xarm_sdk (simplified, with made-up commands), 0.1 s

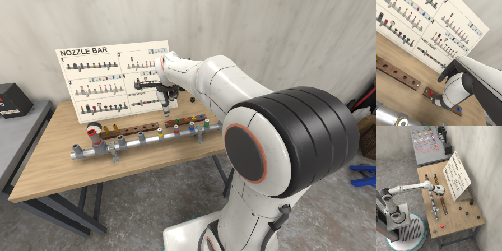R 634 76 125, 0 0 -100, 100 -1 0, 27, tips 21 33 177, 21 100 178, 9 62 105, -14 57 93, -30 55 84. Base. Camera 20 134 597, 69 -20 -70, -28 -96 0
arm.set_servo_cartesian([634.3, 75.8, 124.5, -179.7, -0.1, 89.4])
arm.set_gripper_position(168)
arm.move_thumb(20.9, 32.9, 176.5)
arm.move_index(21.2, 100.4, 178.2)
arm.move_middle(9.1, 61.6, 105.3)
arm.move_ring(-14.0, 57.4, 93.4)
arm.move_little(-30.4, 55.3, 84.4)
base.move(0.0, 0.0, 0.0)

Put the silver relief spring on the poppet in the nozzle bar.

arm.set_servo_cartesian([658.8, 27.7, 118.8, -180.2, 0.4, 89.2])
arm.set_gripper_position(165)
arm.move_thumb(21.0, 33.0, 176.5)
arm.move_index(21.0, 99.9, 178.1)
arm.move_middle(9.0, 61.9, 105.6)
arm.move_ring(-14.1, 57.3, 93.4)
arm.move_little(-30.0, 55.3, 84.6)
base.move(0.1, -0.1, 0.0)
